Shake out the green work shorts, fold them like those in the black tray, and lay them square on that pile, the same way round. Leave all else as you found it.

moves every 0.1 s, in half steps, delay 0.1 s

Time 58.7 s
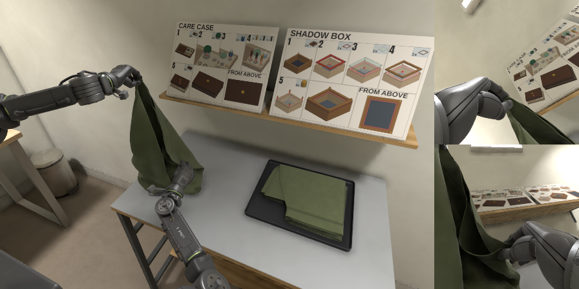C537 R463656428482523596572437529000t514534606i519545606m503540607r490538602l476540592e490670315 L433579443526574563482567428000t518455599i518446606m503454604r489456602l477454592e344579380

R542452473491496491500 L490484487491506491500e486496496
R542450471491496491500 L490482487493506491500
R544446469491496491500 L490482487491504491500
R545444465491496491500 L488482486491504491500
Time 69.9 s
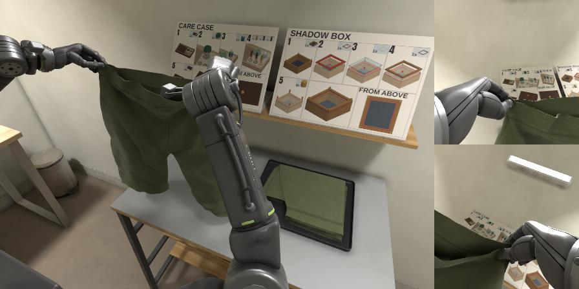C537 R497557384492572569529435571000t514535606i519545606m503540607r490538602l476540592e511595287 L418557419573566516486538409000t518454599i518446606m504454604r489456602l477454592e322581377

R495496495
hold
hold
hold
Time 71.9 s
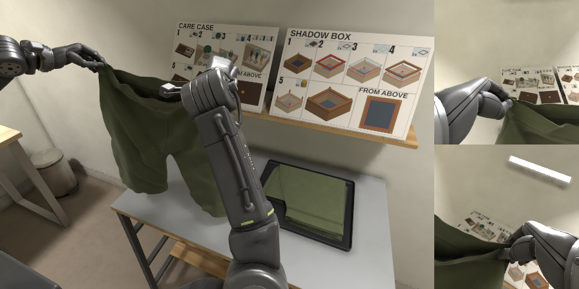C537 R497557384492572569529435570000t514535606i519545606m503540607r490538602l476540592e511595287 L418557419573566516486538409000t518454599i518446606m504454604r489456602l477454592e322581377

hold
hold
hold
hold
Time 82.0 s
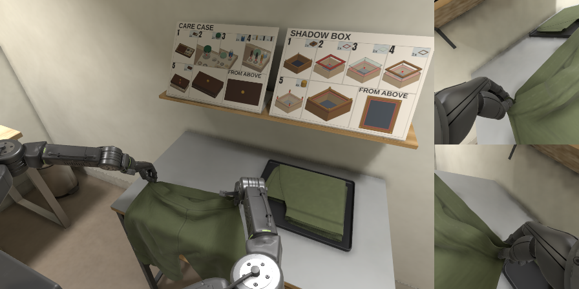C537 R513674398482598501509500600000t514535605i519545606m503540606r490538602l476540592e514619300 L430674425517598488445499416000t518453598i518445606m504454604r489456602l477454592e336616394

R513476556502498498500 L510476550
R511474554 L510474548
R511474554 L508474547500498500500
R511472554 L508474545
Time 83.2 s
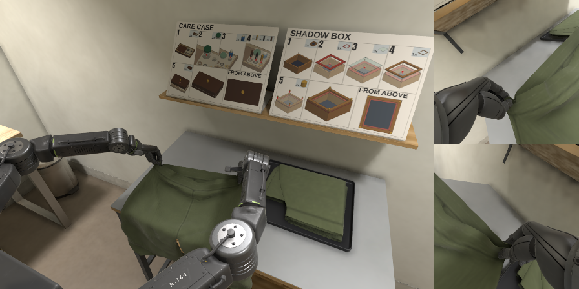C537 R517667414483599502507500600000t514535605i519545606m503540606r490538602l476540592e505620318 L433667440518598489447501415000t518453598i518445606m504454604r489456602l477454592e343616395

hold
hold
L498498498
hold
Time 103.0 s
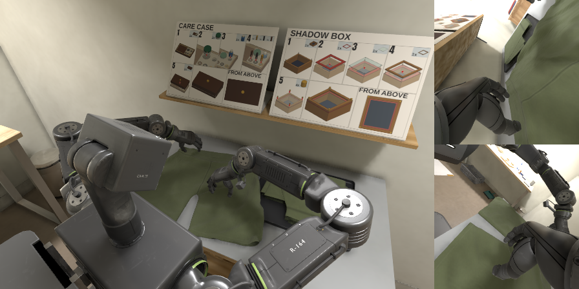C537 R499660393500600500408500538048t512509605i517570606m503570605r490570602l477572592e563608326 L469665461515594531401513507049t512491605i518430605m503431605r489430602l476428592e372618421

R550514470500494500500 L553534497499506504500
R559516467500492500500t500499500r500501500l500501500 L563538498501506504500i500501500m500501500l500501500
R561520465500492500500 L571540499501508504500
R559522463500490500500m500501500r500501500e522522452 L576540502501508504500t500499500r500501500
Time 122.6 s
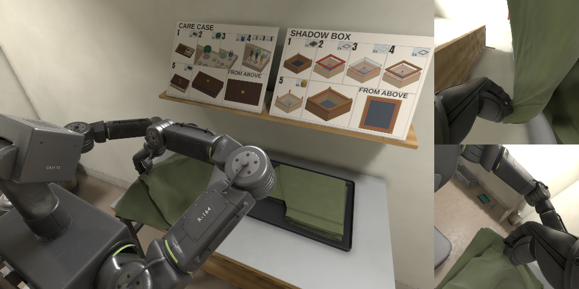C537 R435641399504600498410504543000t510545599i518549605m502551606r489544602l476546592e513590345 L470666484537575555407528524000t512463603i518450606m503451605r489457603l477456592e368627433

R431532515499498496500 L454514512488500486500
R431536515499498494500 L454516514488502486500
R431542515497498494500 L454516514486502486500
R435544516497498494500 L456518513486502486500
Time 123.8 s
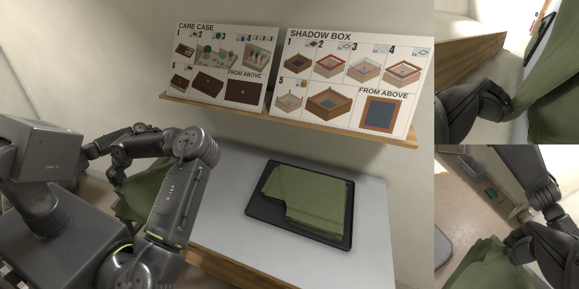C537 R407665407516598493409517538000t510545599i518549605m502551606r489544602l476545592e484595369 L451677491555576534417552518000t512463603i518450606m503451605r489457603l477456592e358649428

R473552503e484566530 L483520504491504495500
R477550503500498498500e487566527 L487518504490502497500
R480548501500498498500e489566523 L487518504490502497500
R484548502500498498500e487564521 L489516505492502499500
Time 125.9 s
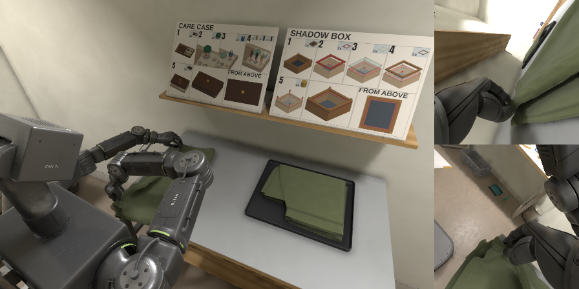C537 R400683408519598492409520535000t510545599i518549605m502551606r489544602l476545592e481619376 L447685493559578522419557515000t512463603i518450606m503451605r489457603l477456592e364652428

R500512500498498498500e494522503 L498506500495502493500
R498520500499498496500e494534503 L496510501493502491500
R498524502499496496500e491542505 L496514501491502491500
R498526502 L496514501491502491500
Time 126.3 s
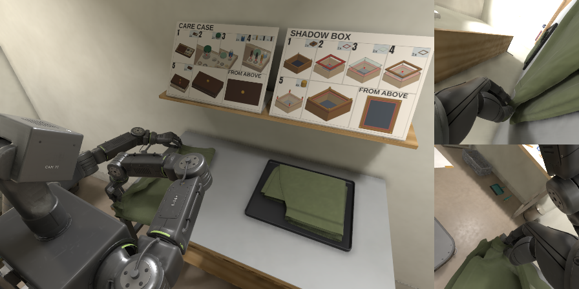C537 R400686408521597491409523534000t510545599i518549605m502551606r489544602l476545592e480623377 L447687494562576519422561514000t512463603i518450606m503451605r489457603l477456592e366654427

R498522500498498498500e492536501 L496512499491502491500e531502498
R498514498 Le531506498
R500506498
hold
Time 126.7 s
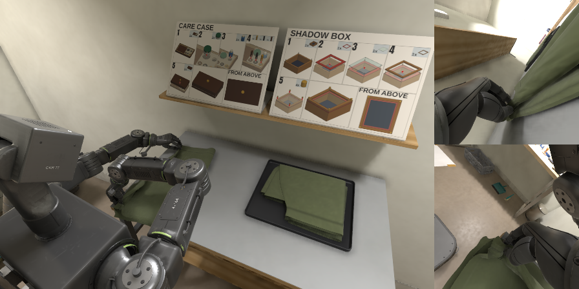C537 R400689409522597490409524533000t510545599i518549605m502551606r489543602l476545592e479628377 L446688494566574515425564513000t512463603i518450606m503451605r489457603l477456592e370655427

hold
hold
hold
R498498500t508527480i498476488e498512500 L498496498i499514495
R494498499t506516490i498483493m501489495r500502500l500502500e494516501 L496494498t502491496i499510496m501504498r500498500l500497500
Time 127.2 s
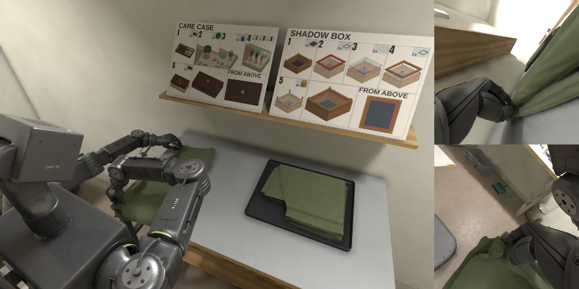C537 R400689409522597490409524533000t510545599i518549605m502551606r489543602l476545592e479628377 L446688494565574515424564512000t512463603i518450606m503451605r489457603l477456592e371655427

R492496501t503496502i499494498m501495498r500506500l500505500e492522501 L496494498t501503500i500503498m501501499r500494500l500495500
R492496501t503484505i500501500m501498499r500507500l500505500e492522501 L496494498t501508502i500501499m501499500r500493500l500494500
R492496501t504479506i501504500m502502499r500508500l500507500e494524499 L496494499t501512502i500496500m500496500r500492500l500494500
R492496501t505481505i500501500m501499499r500503500l500503500e490524501 L494494497i500497500m500497500r500496500l500495500
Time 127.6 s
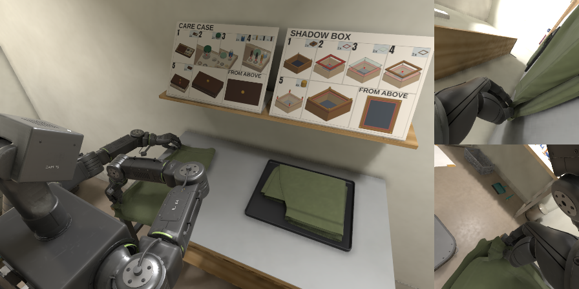C537 R398689409522597490409524533005t512533603i518550605m503551605r489550602l476551592e478631377 L446688495565574516424564512008t513470604i518450605m504450605r489450603l477450592e370655427

R492498501t502486502i500506500m500505500r500506500l500507500e490520501 L494492497t500508500i500494500m500495500r500494500l500493500
R492496501t500498500i500502500m500502500r500502500l501503500e490518501 L494492497t500502500i500499500m500499500r500498500l500496500
R492496501t499497499i500506500m500506500r500506500l501507500e490516501 Lt500504500i500495500m500495500r500494500l500493500
R492496501t499501499i500501500m500502500r500502500l500502500 L496494498t500502500i500498500m500497500r500497500l500497500
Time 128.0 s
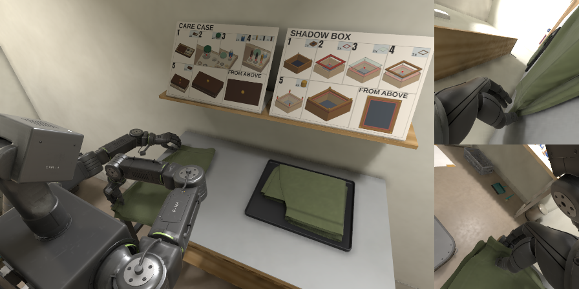C537 R397689410522597490409524533020t513523605i518555605m504555605r489555602l477557592e476634377 L445687495565574516424564512019t513477605i518445605m504446605r489445603l477443592e370654427

R492496501t500495500i500506500m500506500r500506500l500506500 L496494498t500506500i500494500m500494500r500494500l500494500
R492496501t500498500i500502500m500502500r500502500l500502500 L494494497t500502500i500498500m500498500r500499500l500499500
R492496501t500494500i500506500m500506500r500506500l500506500 L494494497t500506500i500494500m500494500r500494500l500494500
R492496501 L496494498
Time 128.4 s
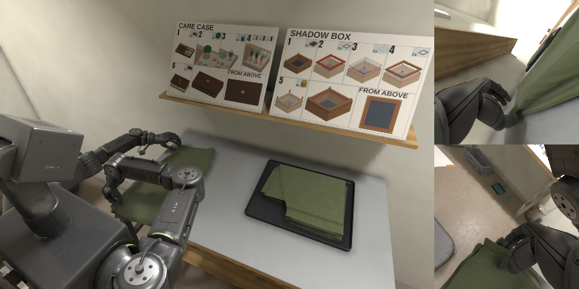C537 R395688411522597490409524533028t513519604i518559605m503559605r489560602l477562592e475635378 L444687495565574516424564512028t513481605i518441605m503440605r489440603l477438592e369654427

hold
R498498500 Ll500499500
Ri500501500
hold
hold
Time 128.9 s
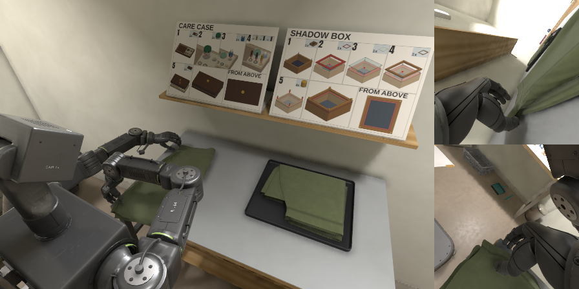C537 R395688411522597490409524533035t513516604i518563605m503563605r489563602l477565592e474635378 L444686495565574516424564512036t513485605i518437605m503437605r489436603l477435592e369654427

L499496496
R498490498t500498500i500502500m500502500r500502500l500502500 L492490499t500502500i500498500m500498500r500498500l500498500
R492474501 L481480504
R490458503t500496500i500504500m500504500r500504500l500504500 L473468507t500504500i500496500m500496500r500497499l500496500
R490450503 L468462510
R496446499502502502500t500497500m500503500r500503500l500503500 L469460508500498502500t500503500i500497500r500498500
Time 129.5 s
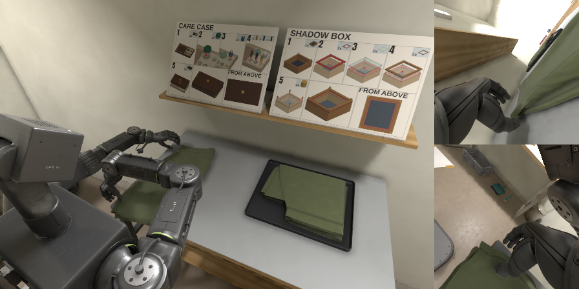C537 R393684412522597490409524533041t513513604i518566605m503566606r489566602l477568592e473632378 L441683497565574516424564512041t513487605i518434605m503434605r489433602l477432592e367652428

R502448498503508504500 L473462507499496506500l500499500
R514446498507516509500t500498500i500501500 L474462501499492510500m500499500r500498500l500499500
R526446499509520511500 L474462497500490512500
R538446499508522513500i500501500m500501500r500501500 L473464492500488514500t500501500i500499500l500499500
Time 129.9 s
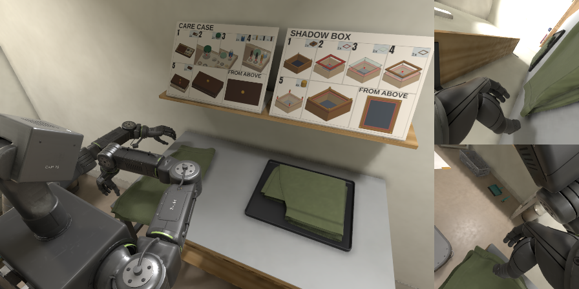C537 R394675412518598491410520538045t512511604i518568605m503568606r489568602l477570592e476628378 L436677498562576517422561510045t512489605i518432605m503432605r489431602l477430592e360650428

R553448499508522515500e573474481 L472464486500488514500
R565454498508522515500t500499500i500501500l500501500 L474468483498488514500t500501500m500499500
R577460498508522513500 L476472479498488512500
R581466496509520511500m500501500r500501500 L479478477498488512500t500501500i500499500r500499500l500499500
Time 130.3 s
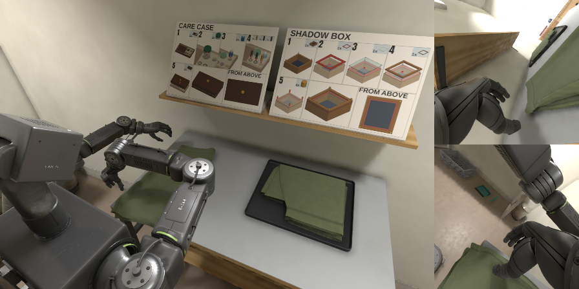C537 R402667412509599495414511550046t512510604i518569605m503569605r489569602l477571592e489625374 L431672497554581521416555504047t512490605i518431605m503431605r489431602l477429592e349646427

R583472496507518511500e582490458 L481482475499490510500
R581478496507516511500t500499500i500501500e576490457 L483488474499492510500m500499500
R581484496505516509500e570498456 L487490474499492510500
R565490494505512507500e555502463 L491494479501494508500
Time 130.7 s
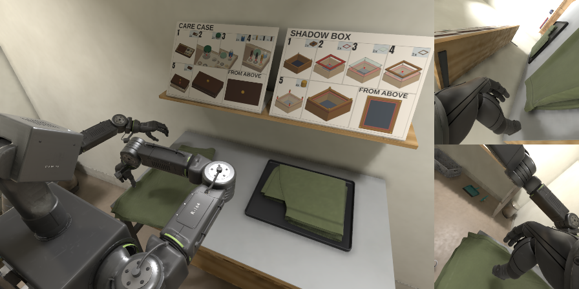C537 R415663412502600499420503560048t512509604i518569605m503570605r489570602l477572592e503623367 L428670493548585523413550499048t512491605i518430605m503430605r489430602l477428592e342643426

R541494495 L496496485
hold
hold
hold
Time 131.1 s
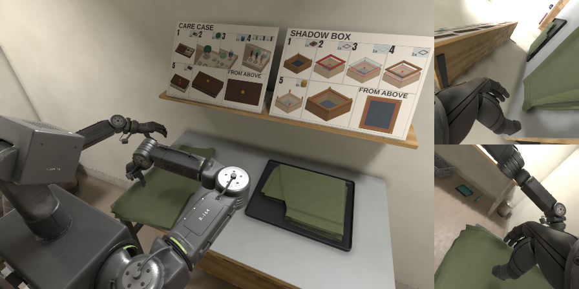C537 R422662412500600501422500563048t512509604i518570605m503570605r489570602l477572592e507624363 L427670491545586525412547497048t512491605i518430605m503430605r489430602l477428592e339643425

hold
hold
L503496494 B501499502
L507496493500502500500 B503498505
L511498489500504500500 B505497508
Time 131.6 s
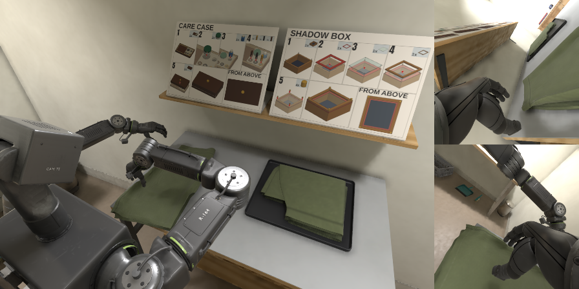C537 R422662412500600500422500563048t512509604i518570605m503570605r489570602l477572592e507624364 L426670491545586525412547497048t512491605i518430605m503430605r489430602l477428592e339643425

L518498486500506500500 B507496511
L522500483500506500500 B508494514
L525498481500508500500 B510493517
L529498477500510500500 B511492520
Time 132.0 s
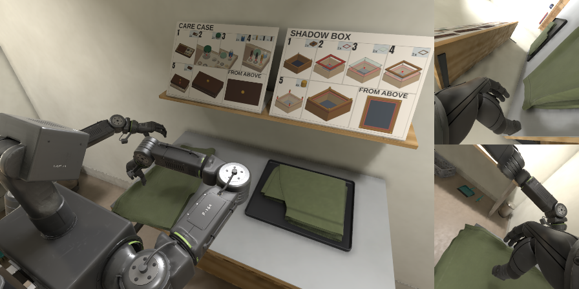C537 R422662414500600500420500560048t512509604i518570605m503570605r489570602l477572592e509624370 L426670492545586525412547496048t512491605i518430605m503430605r489430602l477428592e340643424

L531498476500510500500 B512491522
L534498474500510500500 B513491523
L534496472500512500500 B514491523
L534498472500512500500 B514491523
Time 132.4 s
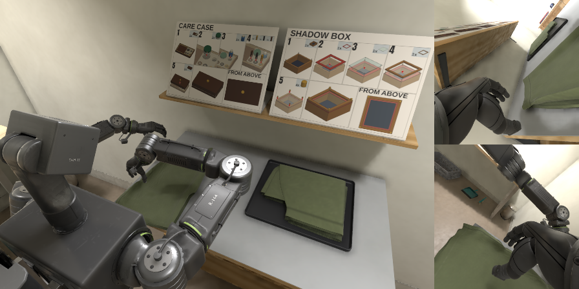C537 R421662418500600500416500555048t512509604i518570605m503570605r489570602l477572592e511624379 L426670492545586525412547496048t512491605i518430605m503430605r489430602l477428592e341644424

L534498474500512500500 B513491523
L534498474500512500500 B512491522
L532496474500510500500 B512492521
L529498477500510500500 B511492519
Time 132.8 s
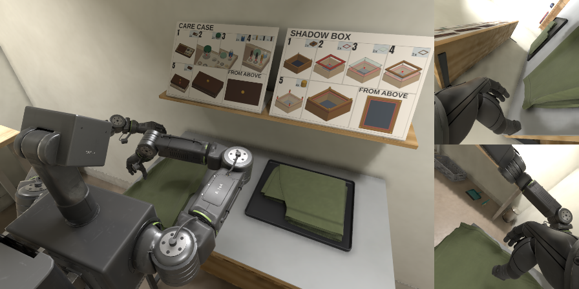C537 R420662421500600500413500549048t512509604i518570605m503570605r489570602l477572592e512624389 L426670492545586525412547496048t512491605i518430605m503430605r489430602l477428592e342645423

L527498479500508500500e513498506 B510493517
L522498483500508500500e511496505 B508494514
L518496484 B506496511
L512498487500504500500 B504497507
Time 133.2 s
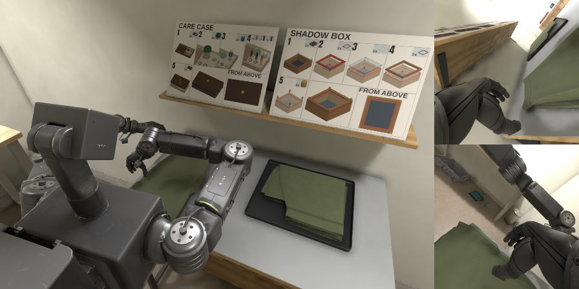C537 R420662424500600500411500545048t512509604i518570605m503570605r489570602l477572592e513623395 L426670492545586525412547496048t512491605i518430605m503430605r489430602l477428592e342644423

hold
hold
R502498498
hold
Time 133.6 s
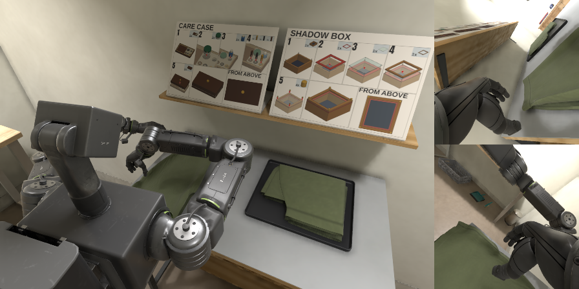C537 R419662424500600500410500544048t512509604i518570605m503570605r489570602l477572592e513623396 L427669492545586524412547496048t512491605i518430605m503430605r489430602l477428592e343644423

hold
R520502503500506502500 L504500497496496499500
R537504507499512504500l500501500 L506500497490490501500t500501500
R553508511499518504500 L510500497486486500500
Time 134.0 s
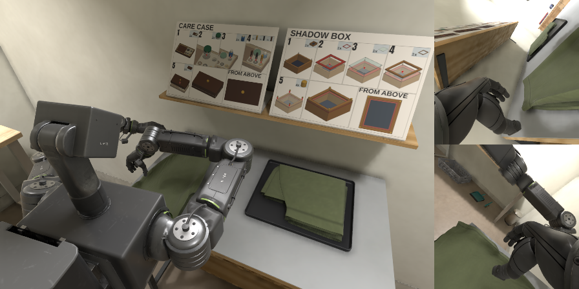C537 R421662425500600500411500546048t512509604i518570605m503570605r489570602l477572592e515624395 L427670491545586524412547495048t512491605i518430605m503430605r489430602l477428592e343644423

R559508514499520504500 L510500497484486500500
R562510516499522504500 L512502498484486500500
R562510518499524504500m500501500 L512502498484484502500i500499500
R566510520499524506500 L514502498482482502500
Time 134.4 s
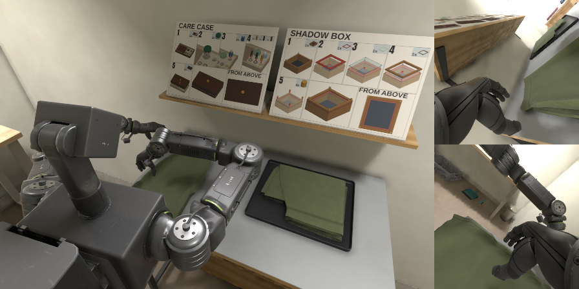C537 R430664427497600500417498556048t512509604i518570605m503570605r489570602l477573592e523626390 L428670491543588519413546484049t512491605i518430605m503430605r489430602l477428592e343643423

R568510523499526506500 L514502498482482502500
R571510527499528506500 L516502498480482501500
R575512530499528506500t500499500i500501500r500501500 L518504500480480501500m500499500r500499500l500499500
R576512534499530506500 L520504501478478501500
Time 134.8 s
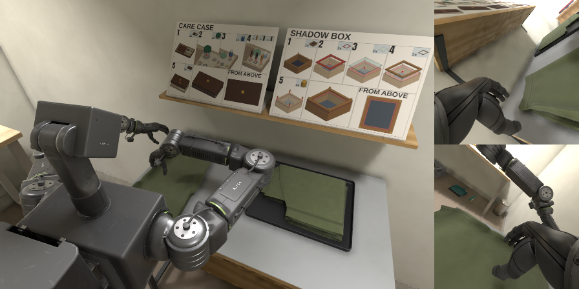C537 R441666432493600500426495568049t512509604i518570605m503570605r489570602l477573592e530628384 L431671491540591513415542470050t512491605i518430605m503430605r489430602l477428592e344640424

R576514538499532506500e537506466 L520504501476478501500
R575514542499534508500 L522504501476476501500
R575516546499534508500l500501500 L522506503474476501500t500501500
R572516550499534508500 L524506503474474501500
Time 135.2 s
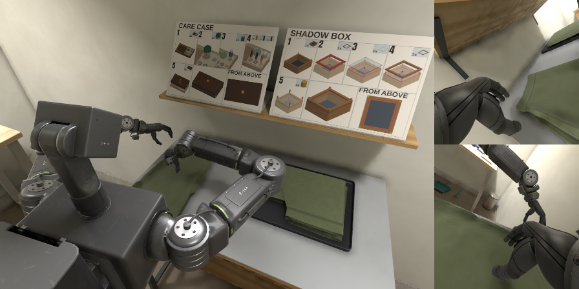C537 R453668438489599501440493580050t512508604i518570605m503570605r489571602l477573592e536630378 L434672492538592506420536453050t512491605i518430605m503429605r489429602l477427592e347638426

R570516553499536508500 L524508503474474501500e526480515
R565514559499536506500 L524506503474474501500e530476518
R559516562497536506500m500501500r501501500 L526506503474474501500i500499500r501499500
R554516565497536506500 L526508501479476503500
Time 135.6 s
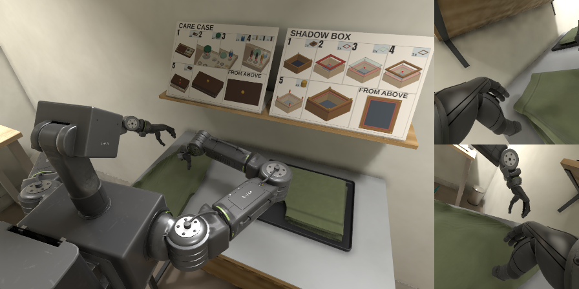C537 R465671448485599502458492590050t512508604i518571605m503570605r489571602l476574592e538632376 L438674492538593497427528437051t512492605i518430605m503429605r489429602l477427592e351634429

R550516567497534506500r500501500 L528508504485476508500r500499500
R546514566495532505500 L528508504489476511500
R544514566495530505500t500499500i500501500 L530508504490476513500t500501500m500499500l500499500
R542514566495530505500 L530508504490478513500
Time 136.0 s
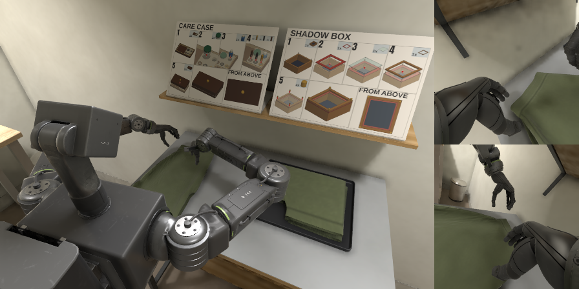C537 R473674459482598502476493597051t512508604i518571605m503571605r489572602l476574592e536634378 L442675493535593493436518425051t512492605i518429605m503429605r489428602l477427592e356630431

R540514564495528505500 L530506506493480511500
R537512561497526506500e472502527 L527506508493480511500
R535512561498526504500m500501500 L525506507493482509500
R531510558498524504500 L526506505493482509500
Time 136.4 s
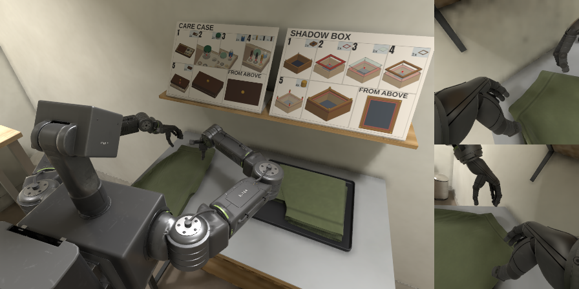C537 R480676470479598502492496600052t512507604i518571605m503571605r489572602l476574592e532634382 L447677494529595492445510417052t512493605i518429605m503428605r489428602l477426592e363628433

R529510556496522503500 L526506505495484509500
R528508552498520504500 L524504505495484509500
R526508550498520504500 L524504505497484510500
R524508547498520502500 L522504505495486507500
